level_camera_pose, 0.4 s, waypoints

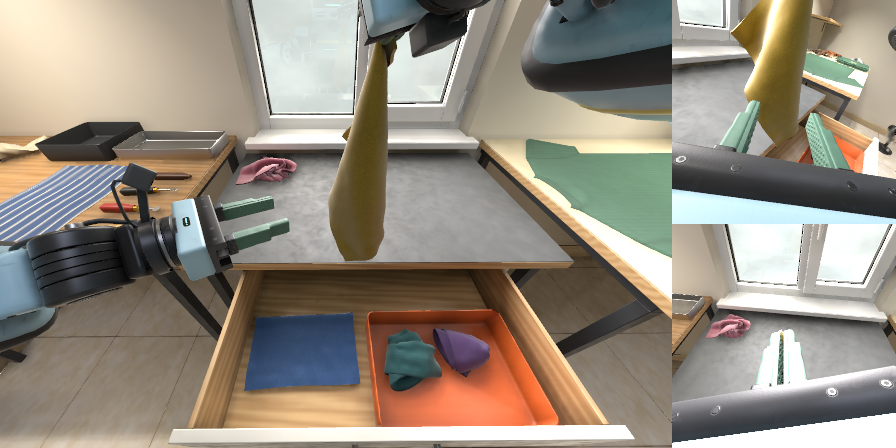R 65 11 344, -9 34 94, 95 -24 18, 2. L -96 221 257, 85 11 52, 53 -1 -85, 53. Base. Head 0 43. Camera 611, 0 68 73, 100 0 0
R516503336491534594595476518002 L476555314585511552553499415053 B500500500 E500500

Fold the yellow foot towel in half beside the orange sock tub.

R516503336491534594592538495001
